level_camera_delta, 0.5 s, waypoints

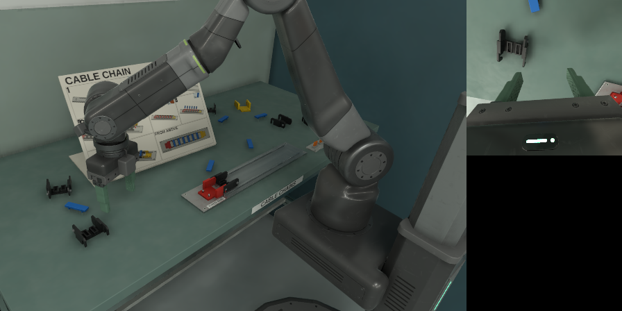R -222 510 636, 1 100 0, 40 -1 92, 76. Base. Camera 593, 4 52 86, 100 -8 0

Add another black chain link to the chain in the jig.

R442526460499538500500 B500500500
